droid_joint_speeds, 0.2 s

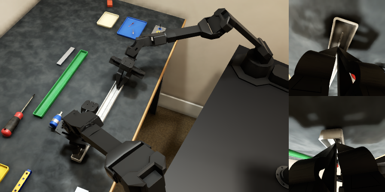R joints 39 52 50 31 53 -78, 516 12 21, 8 60 -80, -96 -17 -23, 1. L joints 19 21 98 8 57 -65, 469 305 20, 2 -14 -99, 98 18 0, 2. Camera 110 653 924, 25 -57 -78, -86 -50 9

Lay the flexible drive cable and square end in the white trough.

[-0.01, 0.00, 0.00, 0.03, -0.02, 0.00, 0.88, 0.00, 0.00, 0.00, 0.00, 0.00, -0.01, 0.75]
